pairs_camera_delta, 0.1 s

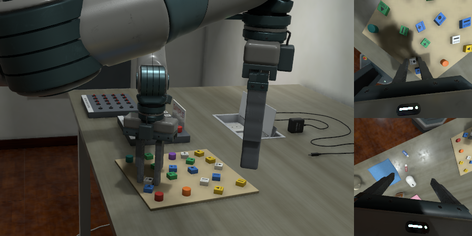R 120 40 717, -5 95 31, 21 -30 93, 128. L -73 156 1169, -5 95 31, 96 13 -24, 34. Base. Camera 534, 5 -95 -31

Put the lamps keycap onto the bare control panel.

R: position x=+1 y=-1 z=+0 | L: position x=+0 y=+0 z=+0 rotation rx=+0.1 ry=+0.0 rz=+0.1 grip=-34 | base forward=+0 left=+0 turn_left=+0.0
